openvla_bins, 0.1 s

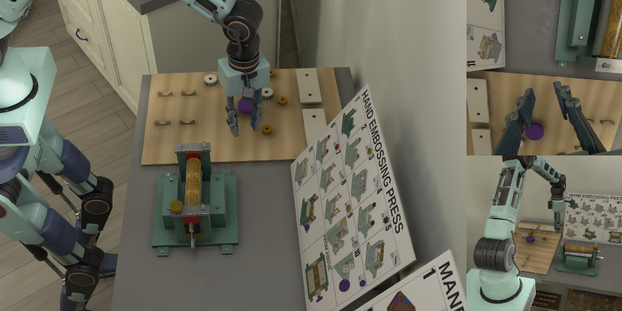R 26 -72 1260, 3 65 76, -93 29 -22, 38. Base. Camera 1046, -3 -65 -76

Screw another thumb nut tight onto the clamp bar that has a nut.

137 123 143 127 111 109 70 128 128 128
